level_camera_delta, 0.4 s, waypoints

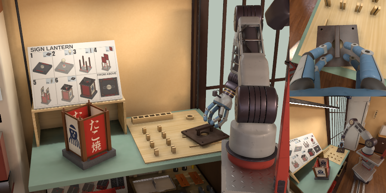R 303 744 1581, -54 78 -31, -49 0 87, 30, tips 18 -23 147, 18 23 147, -18 22 147, -18 -23 147. Base. Camera 1621, -1 36 93, 100 3 0

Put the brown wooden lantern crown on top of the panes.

R491524495500500500483t500511500i500492500m500492500r500508500
